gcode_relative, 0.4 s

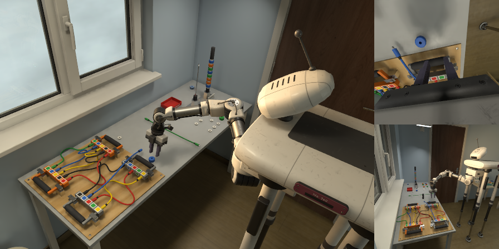R 757 -46 108, -1 18 -98, -100 1 1, 34. Base. Camera 7 824 1155, 43 -68 -60, -81 -59 7

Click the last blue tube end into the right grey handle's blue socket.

G91 G1 X57.7 Y-12.7 Z-20.9 A5.0 B-0.3 C6.0 S34.3
